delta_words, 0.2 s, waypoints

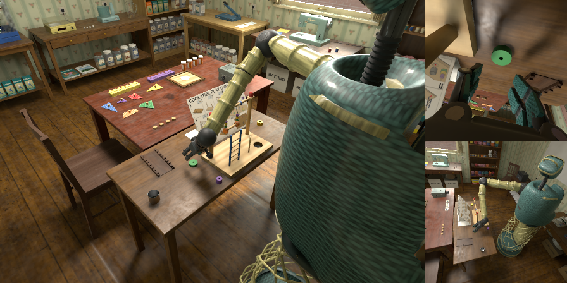R -104 898 1045, -35 81 47, -80 1 -61, 64. Base. Camera 977, 0 62 79, 100 0 0

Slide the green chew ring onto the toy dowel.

R down 22 B500500500
